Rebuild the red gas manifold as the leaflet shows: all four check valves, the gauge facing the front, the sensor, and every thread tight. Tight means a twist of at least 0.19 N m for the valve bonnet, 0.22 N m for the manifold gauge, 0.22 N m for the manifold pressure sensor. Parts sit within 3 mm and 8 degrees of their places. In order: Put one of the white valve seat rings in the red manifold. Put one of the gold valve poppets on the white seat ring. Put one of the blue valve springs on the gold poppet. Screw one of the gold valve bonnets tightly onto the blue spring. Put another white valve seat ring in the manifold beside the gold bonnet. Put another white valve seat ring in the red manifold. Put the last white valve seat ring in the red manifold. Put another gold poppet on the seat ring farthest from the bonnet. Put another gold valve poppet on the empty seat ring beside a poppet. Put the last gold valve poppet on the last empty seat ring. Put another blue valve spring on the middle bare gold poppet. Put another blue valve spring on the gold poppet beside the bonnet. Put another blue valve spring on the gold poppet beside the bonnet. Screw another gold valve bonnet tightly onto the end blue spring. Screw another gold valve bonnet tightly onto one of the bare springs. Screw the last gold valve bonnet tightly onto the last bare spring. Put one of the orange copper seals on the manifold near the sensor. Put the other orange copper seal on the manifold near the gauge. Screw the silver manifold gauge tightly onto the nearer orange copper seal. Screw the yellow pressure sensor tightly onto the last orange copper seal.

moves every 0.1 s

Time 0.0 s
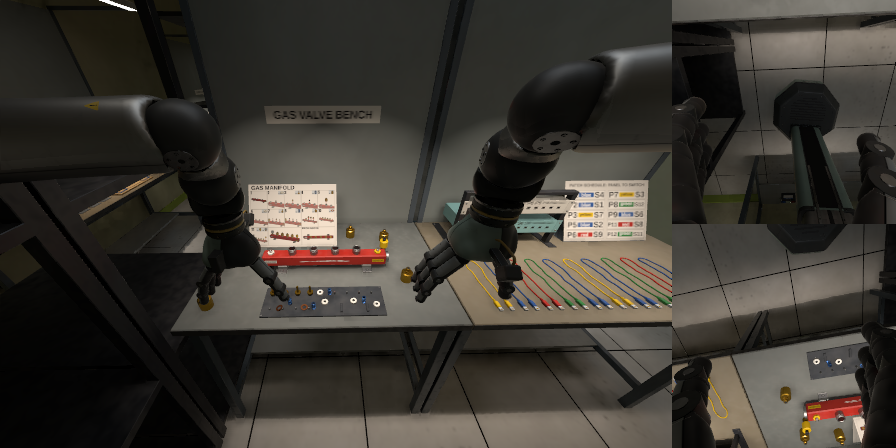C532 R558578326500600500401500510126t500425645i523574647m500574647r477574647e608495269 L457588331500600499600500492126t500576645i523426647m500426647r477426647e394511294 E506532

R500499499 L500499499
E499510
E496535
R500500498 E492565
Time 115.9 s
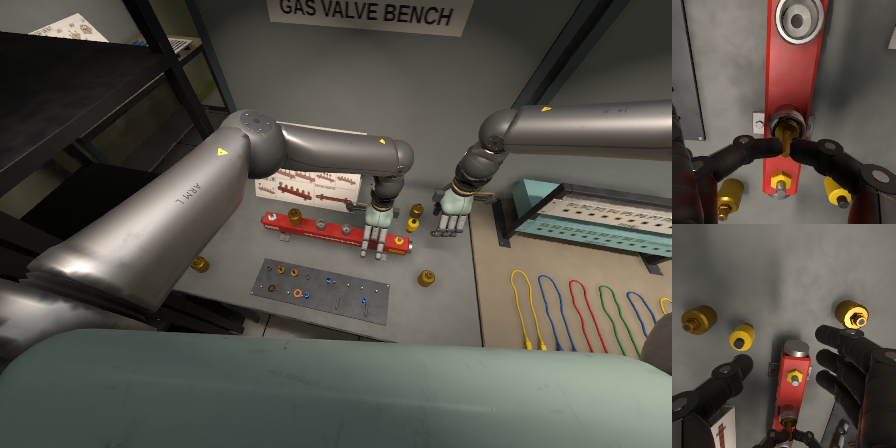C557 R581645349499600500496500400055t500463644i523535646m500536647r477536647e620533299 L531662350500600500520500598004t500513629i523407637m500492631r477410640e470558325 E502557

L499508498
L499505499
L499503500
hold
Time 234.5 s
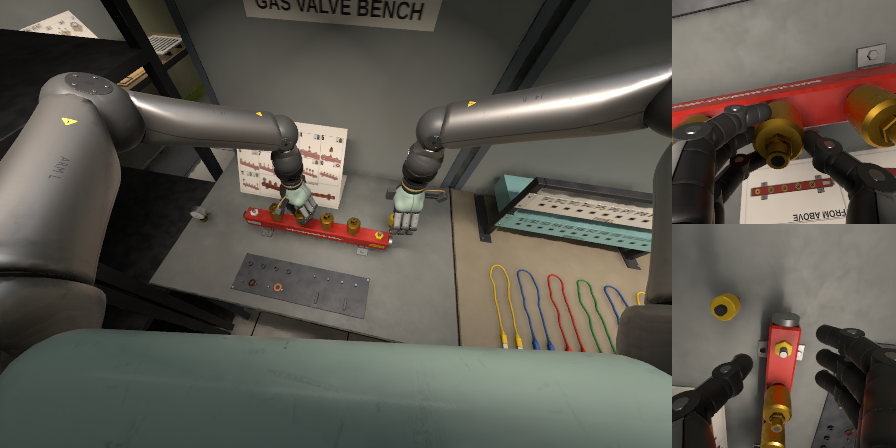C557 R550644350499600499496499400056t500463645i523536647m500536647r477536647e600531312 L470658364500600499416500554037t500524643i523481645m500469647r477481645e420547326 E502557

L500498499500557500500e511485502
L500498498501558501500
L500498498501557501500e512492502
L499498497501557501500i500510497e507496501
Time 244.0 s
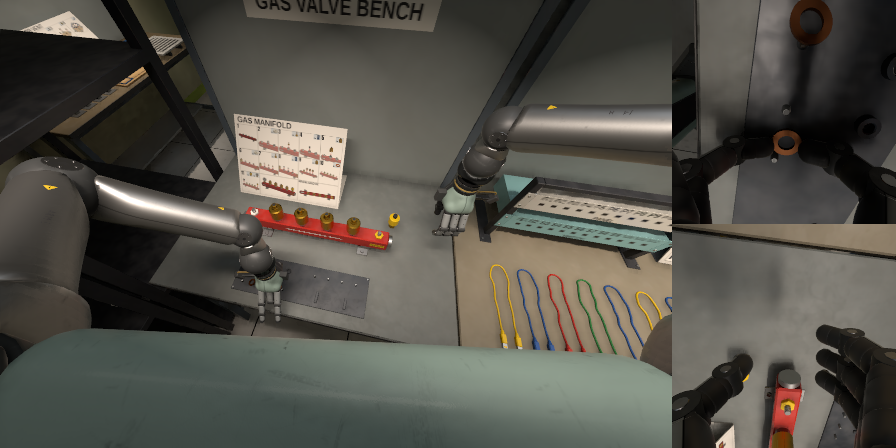C557 R582644349499600499496499400056t500463645i523536647m500536647r477536647e622536298 L453686311500600500507500600018t500520629i523399630m500485630r477402633e395569312 E502557

L501485492500501500500t500496498i500508506m500505498r500504503
L506477485t500496499i500507505r500506505
L521470483500502500500i500506505r500507505
L537467486i500507504
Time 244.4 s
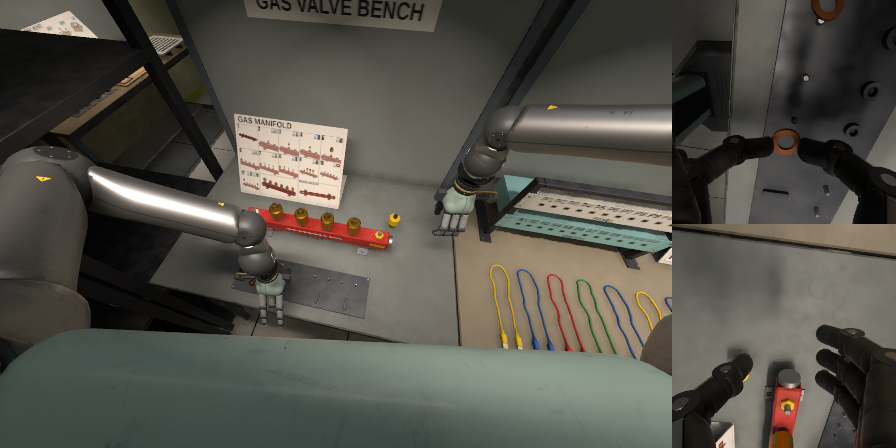C557 R582643349499600499496499400056t500463645i523536647m500536647r477536647e623536298 L460675306501600500509500600018t500520629i523407637m500485630r477409638e396565314 E502557

L548471497500502501500i500507504r500503502e549489529
L555477508500502501500r500503502e556489529
L557483517499502501500i500505503r500503502e556492523
L555487522500503500500e552494516
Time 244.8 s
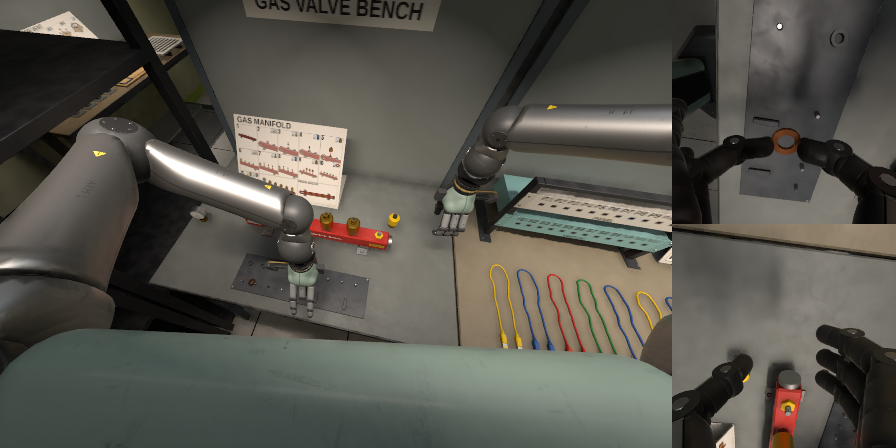C557 R582644349499600499496499400056t500463645i523536647m500536647r477536647e622536298 L483666311500600499512501599018t500520629i523415642m500485630r477412641e418561325 E502557

L555489525500503500500e551495512
L554491528500502500500e551496508
L552493531500502499500e547494505
L552494534501502499500e548495502
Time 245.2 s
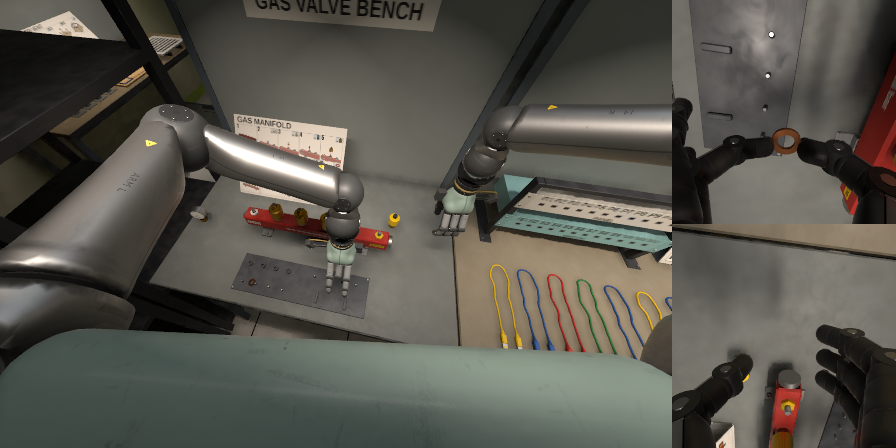C557 R582643349499600499496499400056t500463645i523536647m500536647r477536647e622535298 L507662324500600499515501599018t500520629i523417643m500485630r477413641e440558329 E502557

L549495535501502500500
L548495537501503499500
L546496539501503499500
L543497539
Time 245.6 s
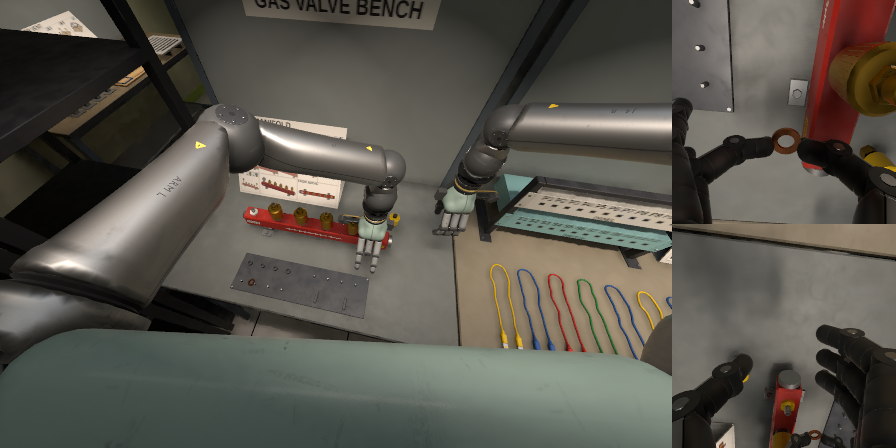C557 R581643349499600499496499400056t500463645i523536647m500536647r477536647e622536298 L528661341500600499519501598018t500520629i523417643m500485630r477413641e462557327 E502557

L536498535501501499500
L527498528501502499500
L513498516
L503499505
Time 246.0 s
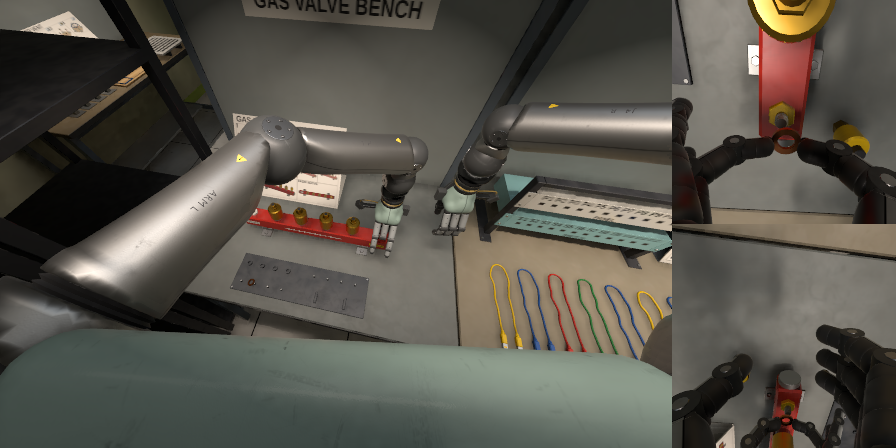C557 R581643349499600499496499400056t500463645i523536647m500536647r477536647e621536298 L538660351500600499521501598018t500520629i523417643m500485630r477413641e477558322 E502557

hold
hold
L499499498501500500500
hold
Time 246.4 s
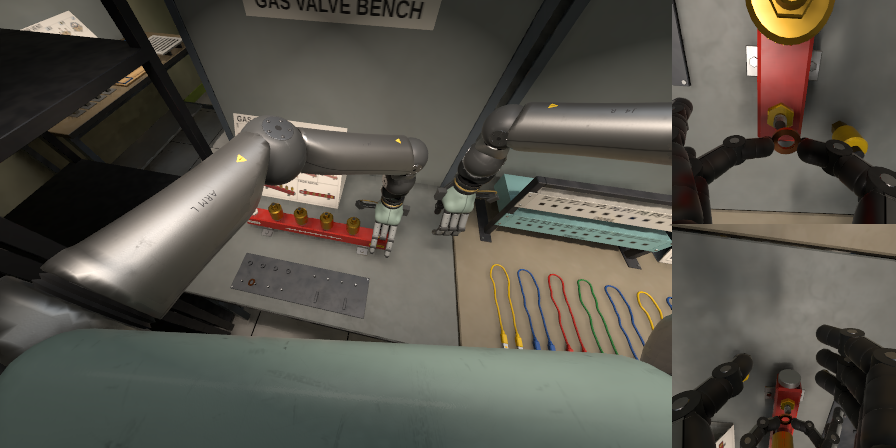C557 R581643349499600499496499400056t500463645i523536647m500536647r477536647e622535298 L538661351500600500521500598018t500520629i523417643m500485630r477413641e478558322 E502557

L498500498
L495501497
L493503496
L494504496
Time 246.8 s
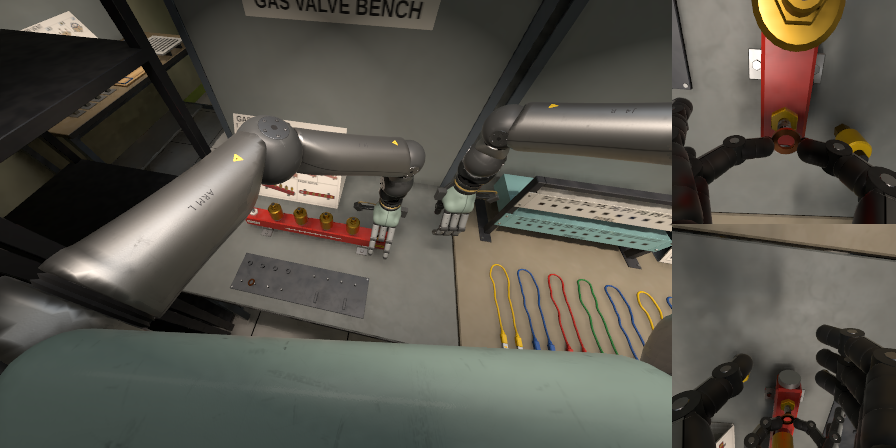C557 R581643349499600499496499400056t500463645i523536647m500536647r477536647e622536298 L536662350500600500521500598018t500520629i523417643m500485630r477413641e476559322 E502557

L496505497
L498507498
L499508499
L499508499
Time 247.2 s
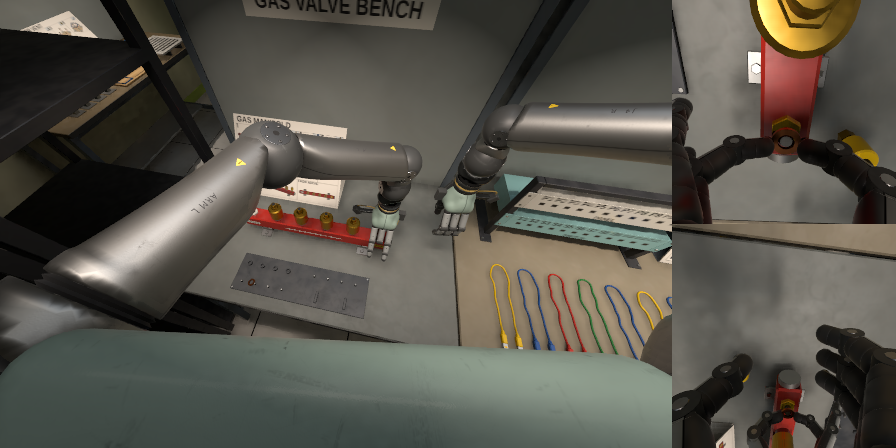C557 R581643349499600499496499400056t500463645i523536647m500536647r477536647e622536298 L536665350500600500521500598018t500520629i523417643m500485630r477413641e476561322 E502557

L499507498
L499505498
L499502499
hold
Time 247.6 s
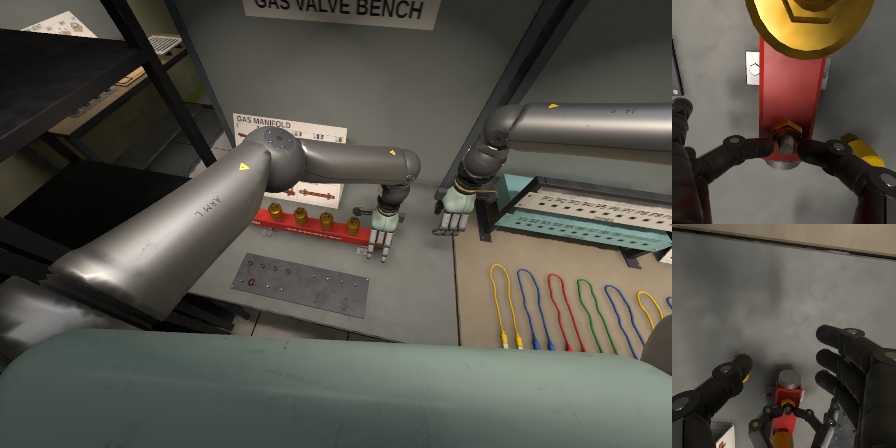C557 R581643349499600499496499400056t500463645i523536647m500536647r477536647e622536298 L536668350500600500521500598018t500520629i523417643m500485630r477413641e477562322 E502557

hold
hold
hold
L498499498
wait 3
L498499499500499500500t500498499m500503499
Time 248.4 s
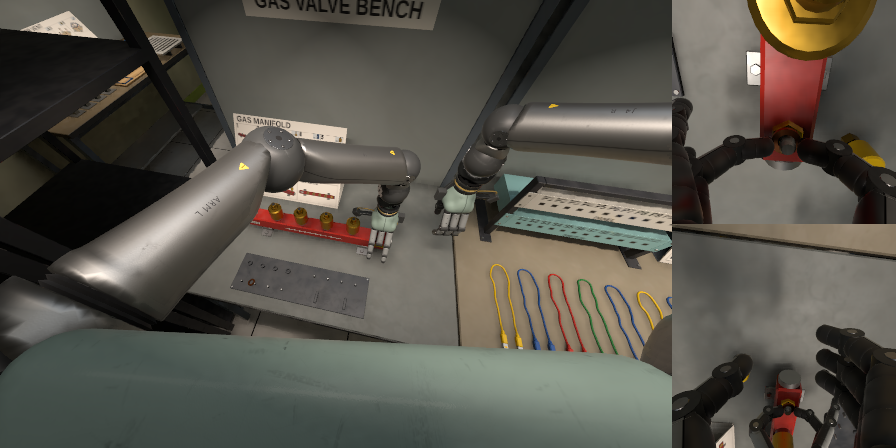C557 R581643349499600499496499400056t500463645i523536647m500536647r477536647e622536298 L536668350500600500521500598018t500520629i523417643m500485630r477413641e477562322 E502557

Lt500501500m500501500
Lm500499500
hold
Lt500502500i500496498m500496500r500497498
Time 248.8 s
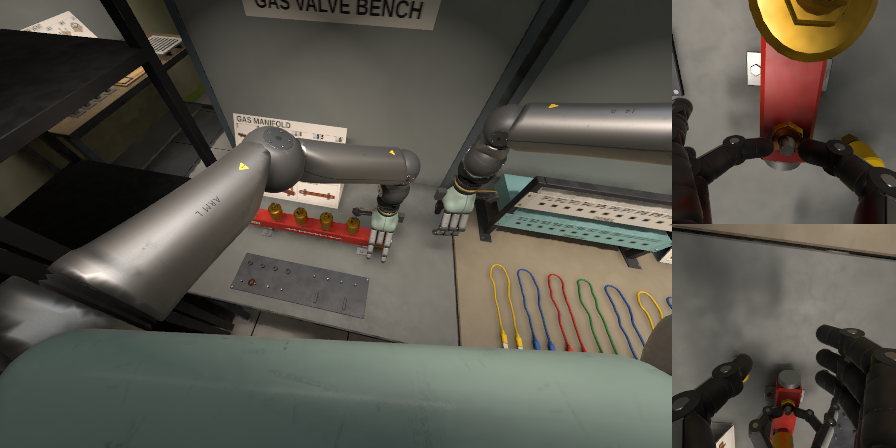C557 R581643349499600499496499400056t500463645i523536647m500536647r477536647e622536298 L536668350500600500520500598019t500520629i523417643m500484630r477413641e477562322 E502557

L499498498t500505500i500489493m500493500r500491494
L499496498t500506500i500487491m500492500r500490493
L498494499i500487491r500491493
L498490499i500490493
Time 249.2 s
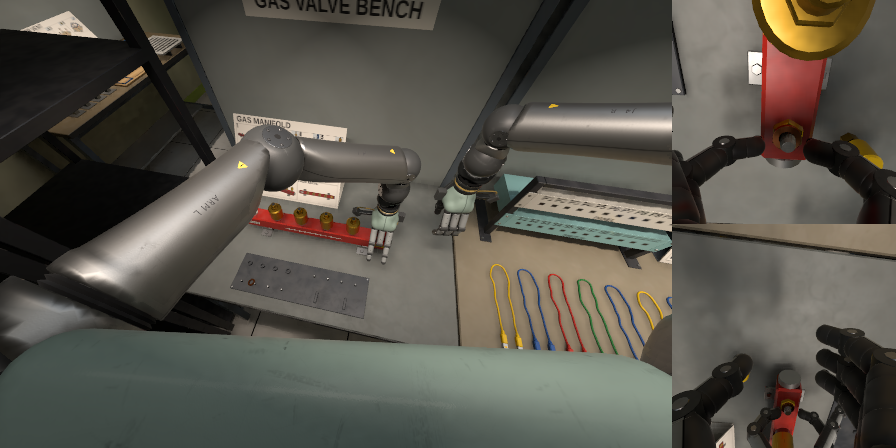C557 R581643349499600499496499400056t500463645i523536647m500536647r477536647e622536298 L536667350500600500520500598031t500525629i523404635m500477630r477404635e476562322 E502557

L497486496500501500500t500501500i500494495r500493494
L488484484500503500500r500493494
L476484469500505500500i500498498r500496496
L462487461500506500500r500498498
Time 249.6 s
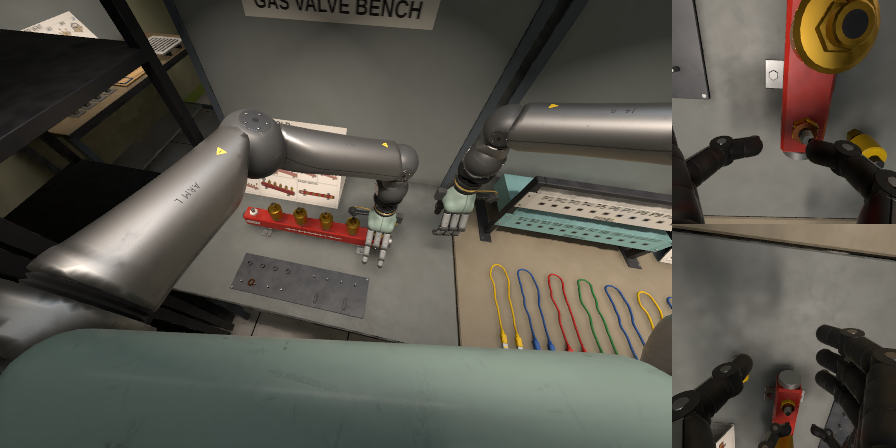C557 R581643349499600499496499400056t500463645i523536647m500536647r477536647e621536298 L531660343500600500524500597033t500526629i523401632m500475630r477399630e467557325 E502557

L451491458499507500500i500497497e449489511
L445495460499508500500i500496496
L442498464499509501500
L440501468499508501500i500497498
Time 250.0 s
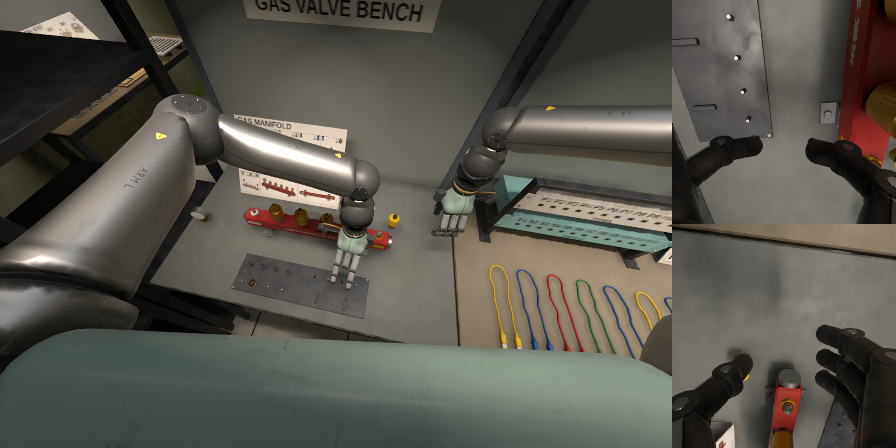C557 R581644349499600499496499400056t500463645i523536647m500536647r477536647e622536298 L509659327500600500536499593033t500526629i523401632m500475630r477398630e445555329 E502557

L438502472499508500500
L437504476499508500500i500497497
L438506479499508500500
L436509481499508501500i500499499e443498484
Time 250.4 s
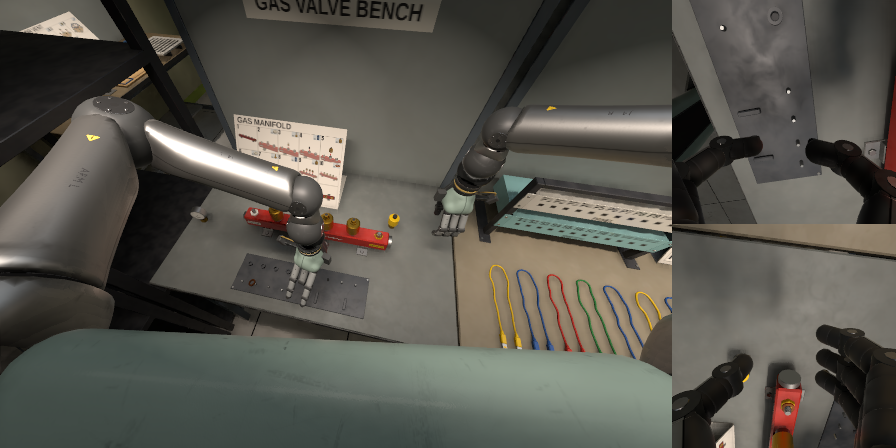C557 R582644349499600499496499400056t500463645i523536647m500536647r477536647e622536298 L482660316501600500547500588033t500526629i523398629m500475630r477398629e419554326 E502557

L436511484500508501500e444500478
L437514489500509500500e442502471
L437518492500509500500e439506464
L439522497500508500500e443515457
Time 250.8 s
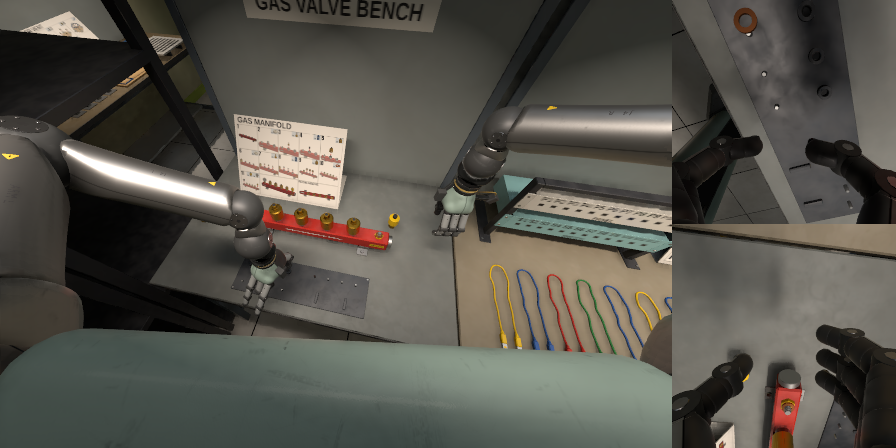C557 R582644349499600499496499400056t500463645i523536647m500536647r477536647e622536298 L455667311500600500558500581033t500526629i523397629m500475630r477398629e393555313 E502557

L443525502500507500500e452517456
L453524506500507500500e465515463
L464521507501506500500e478511473
L481512504e491506487
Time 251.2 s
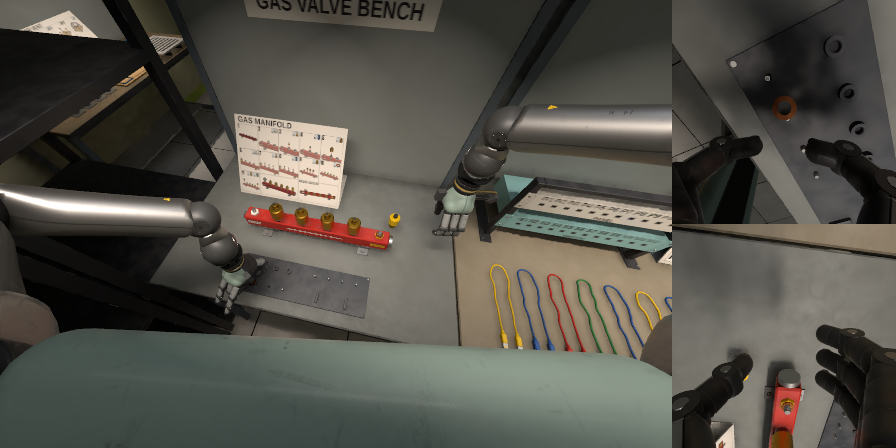C557 R582643349499600499496499400056t500463645i523536647m500536647r477536647e623536298 L434677312500600499566500575033t500526629i523397629m500475630r477398629e377561297 E502557

Le499501498
L501499500
hold
hold
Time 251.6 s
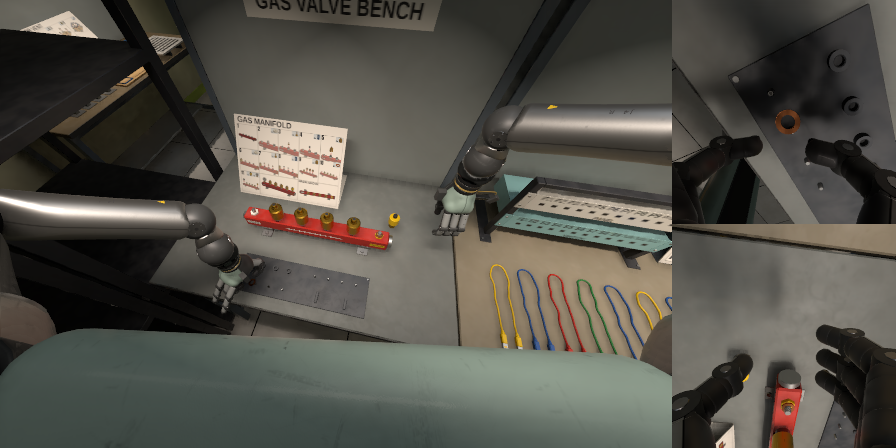C557 R582643349499600499496499400056t500463645i523536647m500536647r477536647e622536298 L432678313500600500566500575033t500526629i523397629m500475630r477398629e375561295 E502557

hold
L501500500
hold
hold
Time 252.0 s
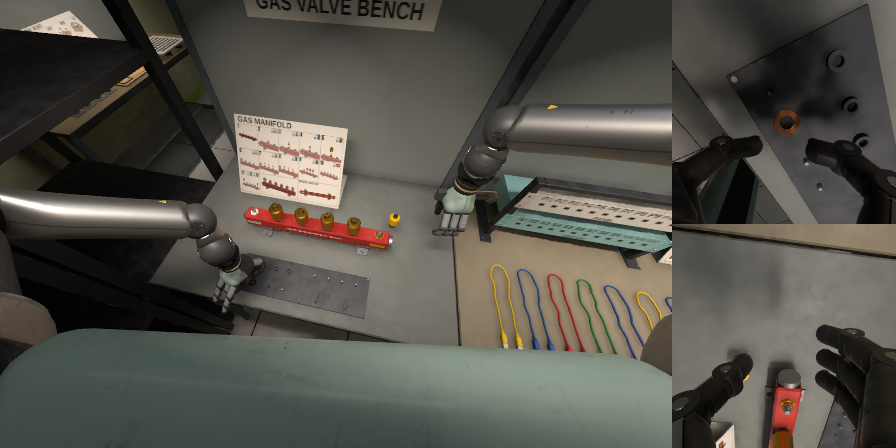C557 R582643349499600499496499400056t500463645i523536647m500536647r477536647e622536298 L432678313500600500566500575033t500526629i523397629m500475631r477398629e376561296 E502557

hold
L500506500
L499513502
L499515501
